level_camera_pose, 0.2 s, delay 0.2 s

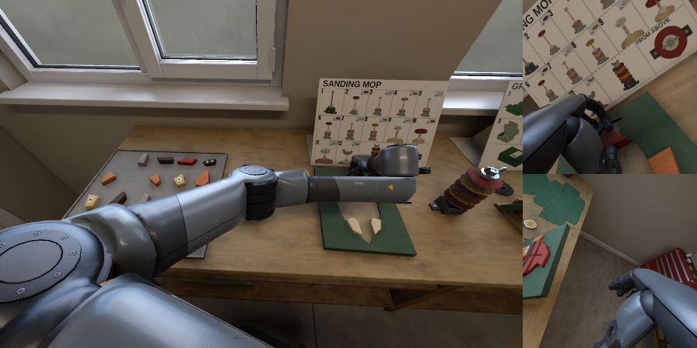R 707 159 108, -24 97 -4, 85 19 -49, 96, tips 17 -13 122, 29 106 123, 6 107 125, -18 107 121. L 331 527 446, 1 100 0, 4 0 -100, 11, tips 17 -27 108, 25 -64 109, 6 -45 63, -14 -43 56. Base. Head 22 48. Camera 1340, 0 74 67, 100 0 0
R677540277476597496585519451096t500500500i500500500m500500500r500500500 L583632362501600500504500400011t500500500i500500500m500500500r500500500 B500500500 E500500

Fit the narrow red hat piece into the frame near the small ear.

L583634362501600500504500400000t501496498i499506497
